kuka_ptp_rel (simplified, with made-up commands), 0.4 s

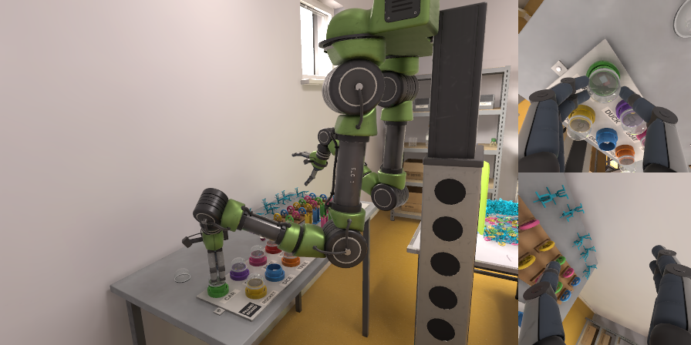R joints 17 -5 138 0 -109 0, 515 -355 224, 86 -27 -43, 42 -12 90, 126, tips 0 -75 146, 12 74 147, -12 74 147. L joints 32 -2 117 39 -100 118, 428 359 63, -1 0 -100, 74 -67 -1, 41, tips 0 29 145, 12 -30 147, -12 -28 147. Torso joints 593. Base. Camera -166 953 532, 57 -80 -21, -82 -57 -6

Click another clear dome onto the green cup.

R: PTP_REL {A1 -0.16, A2 0.14, A3 -0.17, A4 -0.11, A5 -0.02, A6 0.09}
L: PTP_REL {A1 0.08, A2 -0.75, A3 -1.22, A4 0.06, A5 1.93, A6 -1.48}
L: GRIP(25.8)
